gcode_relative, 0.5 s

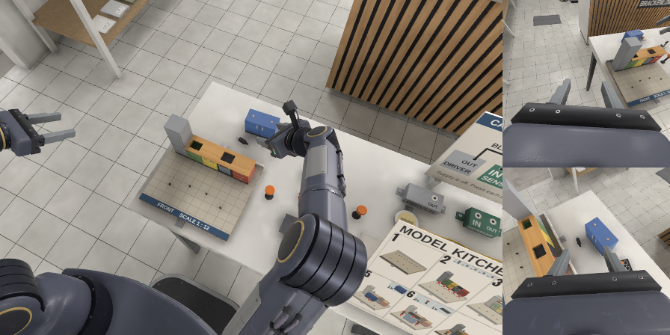R 661 -70 956, 32 64 -69, 89 -45 0, 64. L 417 397 1030, 77 -28 -57, -34 -94 0, 59. Base. Camera 237 -213 1687, 38 18 -91, 43 -90 0

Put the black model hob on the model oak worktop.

T1 G91 G1 X54.0 Y-52.7 Z-47.9 A6.9 B-3.8 C-15.4 S64.4
T2 G91 G1 X0.0 Y-0.3 Z0.1
